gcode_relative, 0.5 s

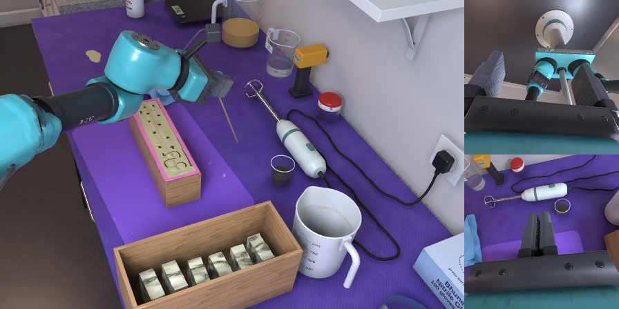R 884 -83 272, 85 -20 -49, -23 -97 -1, 2. L 488 211 506, 0 0 -100, -13 -99 0, 94. Camera 377 -672 827, 50 53 -69, 77 -63 7

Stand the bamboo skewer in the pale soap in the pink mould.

T1 G91 G1 X-41.7 Y97.5 Z9.8 A3.3 B14.9 C0.3 S0.0
